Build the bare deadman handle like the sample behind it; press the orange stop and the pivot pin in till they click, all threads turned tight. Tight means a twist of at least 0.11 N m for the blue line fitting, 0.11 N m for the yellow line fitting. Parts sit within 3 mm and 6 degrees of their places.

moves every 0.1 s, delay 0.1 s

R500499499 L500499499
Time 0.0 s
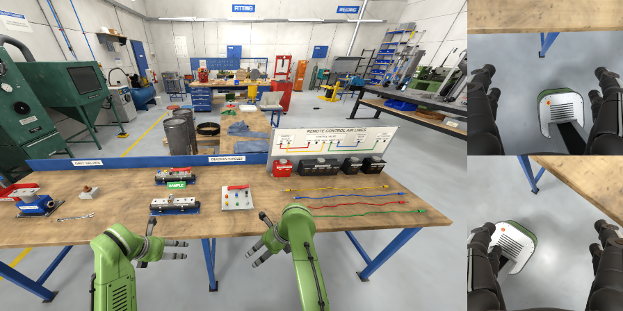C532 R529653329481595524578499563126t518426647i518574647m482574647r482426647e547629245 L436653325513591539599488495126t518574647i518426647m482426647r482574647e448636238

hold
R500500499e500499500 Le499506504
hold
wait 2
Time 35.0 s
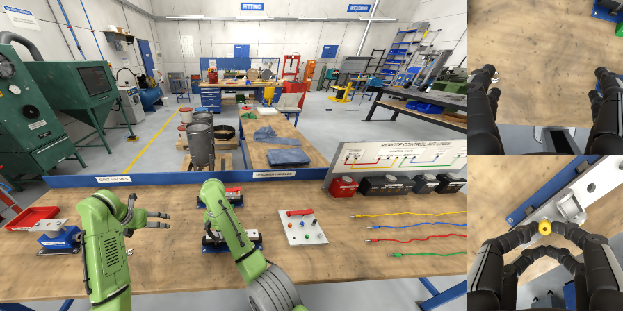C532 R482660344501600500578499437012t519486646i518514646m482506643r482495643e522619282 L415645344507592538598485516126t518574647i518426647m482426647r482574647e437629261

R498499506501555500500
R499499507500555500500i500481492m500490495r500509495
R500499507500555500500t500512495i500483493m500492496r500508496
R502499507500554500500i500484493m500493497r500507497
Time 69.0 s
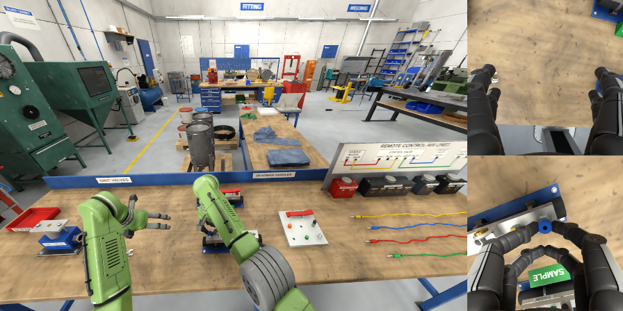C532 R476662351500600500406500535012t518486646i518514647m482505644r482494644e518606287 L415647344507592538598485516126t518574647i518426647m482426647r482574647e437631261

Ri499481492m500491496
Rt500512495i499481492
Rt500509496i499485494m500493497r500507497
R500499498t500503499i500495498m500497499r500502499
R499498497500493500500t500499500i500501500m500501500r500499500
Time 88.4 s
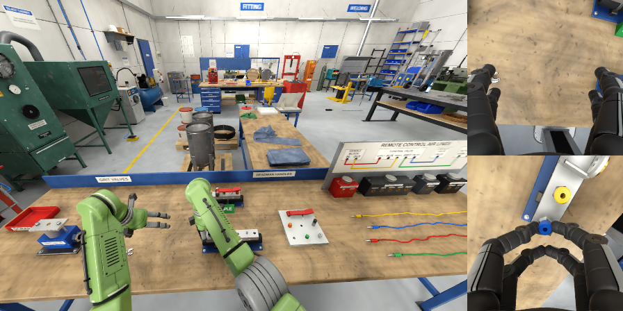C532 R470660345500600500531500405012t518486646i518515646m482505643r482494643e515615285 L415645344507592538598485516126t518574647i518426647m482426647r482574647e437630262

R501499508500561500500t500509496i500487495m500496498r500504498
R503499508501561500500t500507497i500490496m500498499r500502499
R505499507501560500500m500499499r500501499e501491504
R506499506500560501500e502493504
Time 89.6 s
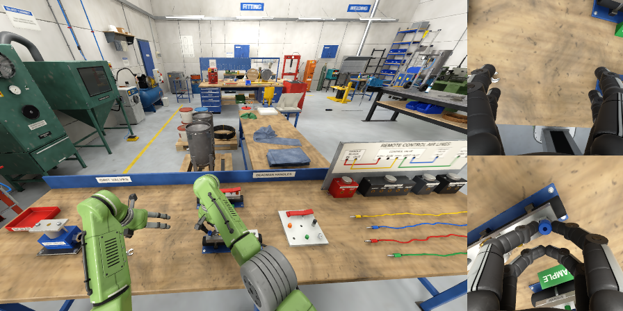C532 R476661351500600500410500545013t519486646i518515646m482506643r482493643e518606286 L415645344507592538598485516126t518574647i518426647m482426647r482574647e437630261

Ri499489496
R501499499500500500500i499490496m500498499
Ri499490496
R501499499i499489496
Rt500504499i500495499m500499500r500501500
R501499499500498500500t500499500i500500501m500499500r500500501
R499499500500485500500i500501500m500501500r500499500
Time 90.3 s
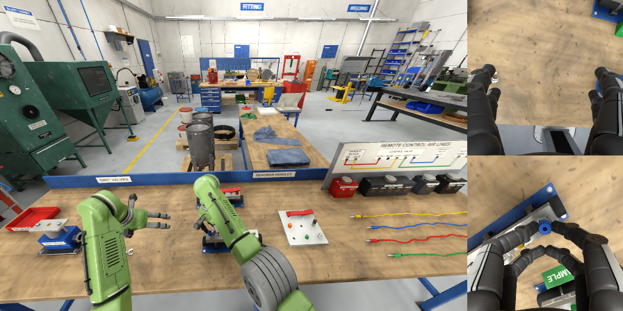C532 R476661351500600500411500546014t519485647i518515647m482507644r482493644e518606286 L415645344507592538598485516126t518574647i518426647m482426647r482574647e437630261

R495499501500463500500t500498500i500501500m500502500r500498500
R493499500500447500500t500498500i500502499m500503500r500498499
R492500498500440500500t500497500i500503499m500503500r500497500
R492499497500439500500t500498500i500502500m500505501r500495501
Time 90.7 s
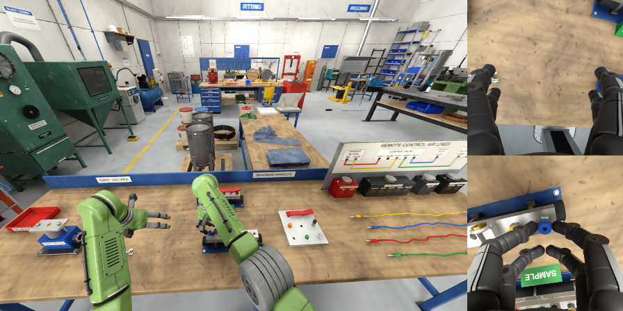C532 R474661351500600500400500494019t519483647i518517647m482509644r482491644e516608288 L415646344507592538598485516126t518574647i518426647m482426647r482574647e437630261

R493499495500439501500i500501500m500507502r500493502
R494499493500440501500m500507502r500493502
R495500492500440500500
R497500491501440500500m500503501r500497501
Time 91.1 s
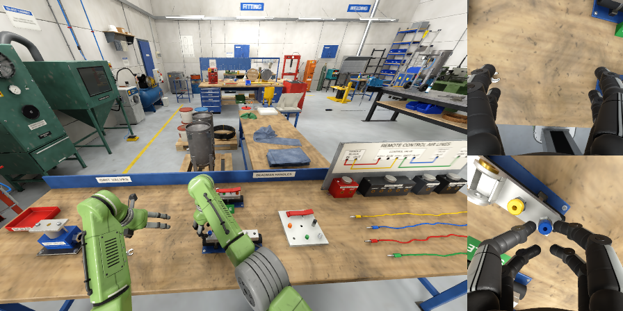C532 R470661349500600499439499420022t519481647i518519647m482516646r482484646e515611287 L415645344507592538598485516126t518574647i518426647m482426647r482574647e437630261

R499499490500439500500m500502501
R501500489500439500500
R502499490500439500500
R505500491500440500500m500501500r500499500
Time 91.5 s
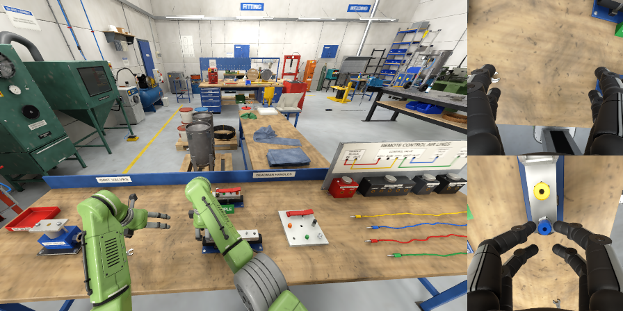C532 R470661346500600500510500401022t519481647i518519647m482518647r482482646e515615286 L415646344507592538598485516126t518574647i518426647m482426647r482574647e437630261

R506499492500440500500
R508500492500440500500
R509499494500440500500
R508500496500452500500
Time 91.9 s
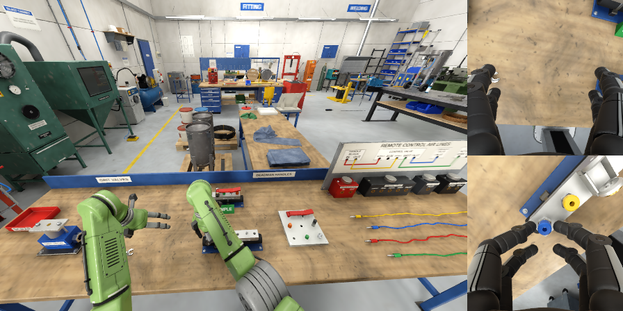C532 R471661343500600500582500442022t519481647i518519647m482519647r482481646e516620284 L415646344507592538598485516126t518574647i518426647m482426647r482574647e437630261

R504499498500475500500
hold
hold
hold
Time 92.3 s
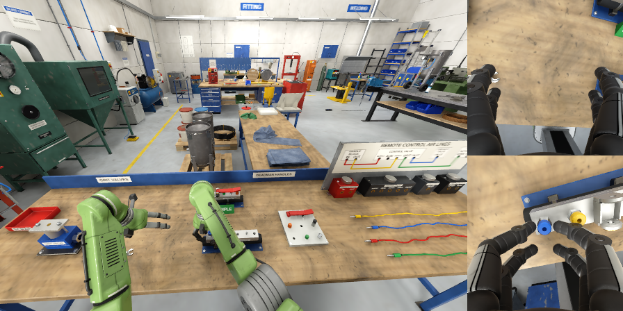C532 R473661342500600500598500482022t519481647i518519647m482519647r482481646e517622283 L415645344507592538598485516126t518574647i518426647m482426647r482574647e437630261

Rt500506500i500495500m500495500r500504500
hold
Rm500495500r500504500
Rt500504498i500495498m500496498r500504498
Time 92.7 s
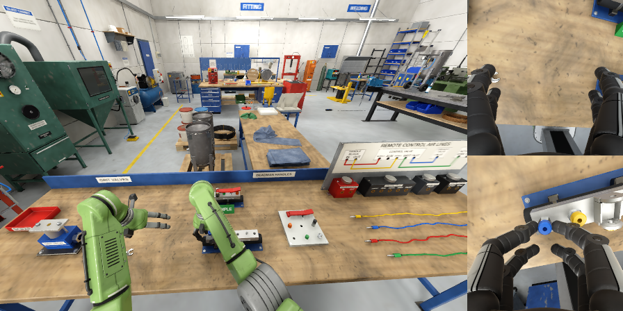C532 R473661342500600500598500482015t519485647i518516647m482515647r482484646e517622283 L415645344507592538598485516126t518574647i518426647m482426647r482574647e437630261

Rt500510495i500487494m500488494r500512495
Rt500513493i500481491m500484492r500516492
Rt500513494r500513494
R501499499500502500500t500515493i500480491m500489495r500511495
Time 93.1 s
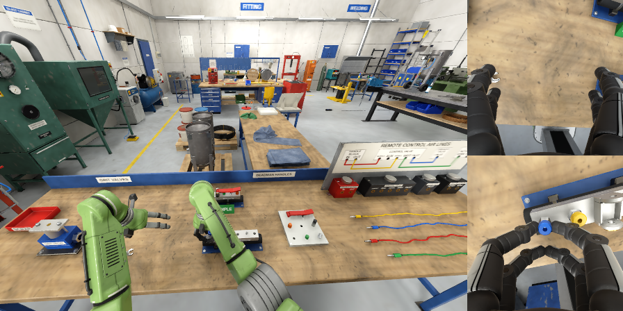C532 R473661342500600500598500482012t519486646i518514646m482505642r482494642e517622283 L415646344507592538598485516126t518574647i518426647m482426647r482574647e437630261

R499499500500515500500t500516493i500478490m500488495r500512495
R496499501500537500500m500488494r500512494
R494499502500553500500
R494499504500560500500t500515493i500479490m500489494r500511494e496489504
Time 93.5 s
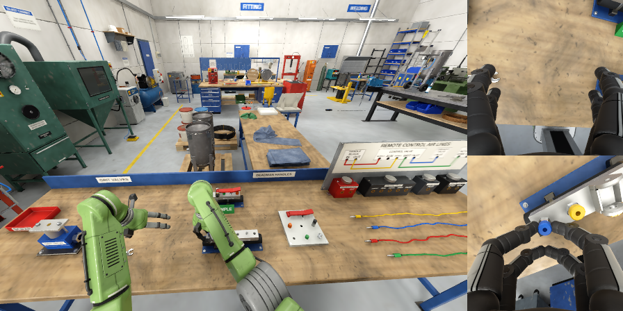C532 R472661343500600500587499450012t518486646i518514646m482505642r482494642e516621284 L415645344507592538598485516126t518574647i518426647m482426647r482574647e437630261

R495499506500560500500e496491506
R497499507501561500500t500514494i500480491m500490495r500510495
R499499507501561500500
R501498508501561501500
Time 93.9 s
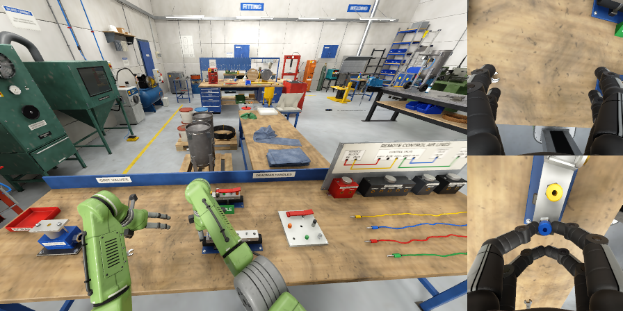C532 R470661346501600500520500402012t518486646i518514646m482505642r482494642e514617285 L415646344507592538598485516126t518574647i518426647m482426647r482574647e437630261

R503498508500560501500
R504499507500560500500
R506499507500561500500
R508498505500561500500
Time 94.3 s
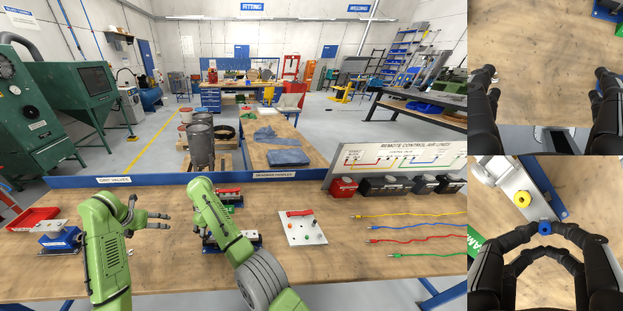C532 R471661350500600500431500428012t518486646i518514646m482505642r482494642e515610287 L415646344507592538598485516126t518574647i518426647m482426647r482574647e437630261

R509498504500560500500i500481492m500491496r500509496
R509499502500560500500
R510499500501560500500e505495498
R510498498501560500500e505498497
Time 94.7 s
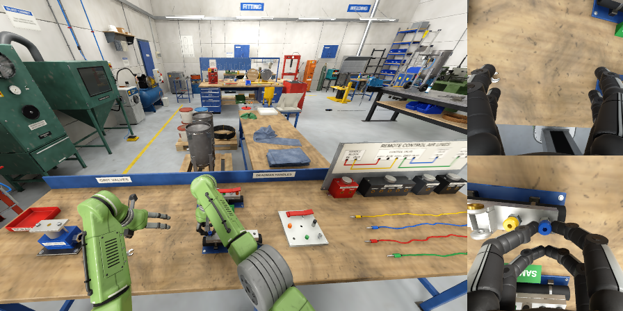C532 R474661351500600500400500504012t518486646i518514646m482505642r482494643e517606287 L415646344507592538598485516126t518574647i518426647m482426647r482574647e437630261

R508498498500548500500t500513494i500482492m500492496e504502499
R505499498500525500500r500508496
R502499499500508500500
hold
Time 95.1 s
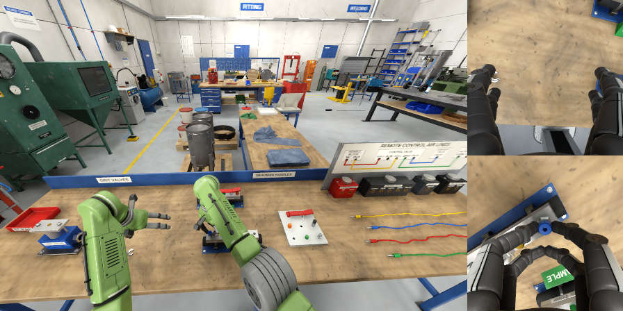C532 R476661351500600500411500546012t519486646i518514646m482505642r482494643e518607286 L415646344507592538598485516126t518574647i518426647m482426647r482574647e437630261

hold
R501498500500498500500t500507497i500491496m500496498r500504498
R500499500500493500500t500501500i500500501m500499500r500501500
R497499501500474500500t500499500i500501500m500501500r500499500
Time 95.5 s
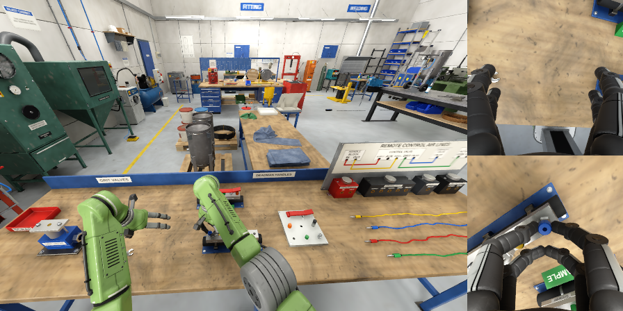C532 R476661351500600500410500544014t519485646i518515646m482506643r482493643e518607286 L415646344507592538598485516126t518574647i518426647m482426647r482574647e437630261

R494499501500453500500t500499500i500501500m500502500r500499500
R492499499500442500500t500498500i500502500m500502500r500498500
R492499497500440500500i500502500m500502500r500498500
R492499496500439500500t500498500
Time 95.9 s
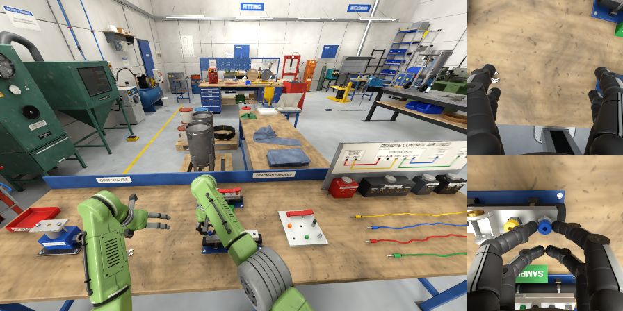C532 R473661351500600500404500473018t519483647i518517647m482508643r482491643e516609287 L415646344507592538598485516126t518574647i518426647m482426647r482574647e437630261

R493500494500439500500m500506502r500495502
R495499492500439500500m500508503r500493503
R496499491500440500500m500508503r500493503e497513499 Le500499501
R498499491500440500500i500501500
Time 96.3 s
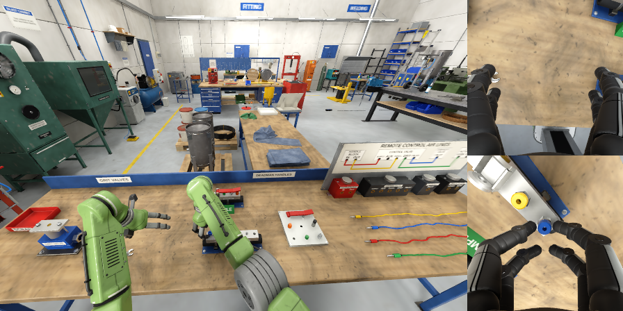C532 R470661349500600500449500414021t519482647i518518646m482514645r482486645e515612287 L415646344507592538598485516126t518574647i518426647m482426647r482574647e437630261

R500500490500440500500m500503501r500497501
R502499490500440500500
R504500490499440500500m500502500
R505499491500440500500r500499500
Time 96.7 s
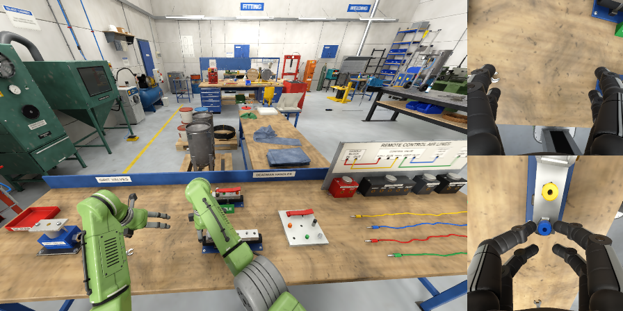C532 R470660345500600500540500409021t519482647i518519647m482518646r482482647e515618285 L415645344507592538598485516126t518574647i518426647m482426647r482574647e437629261

R507499492500439500500m500501500
R508500493500439500500
R509499495500443500500
R506500497500464500500
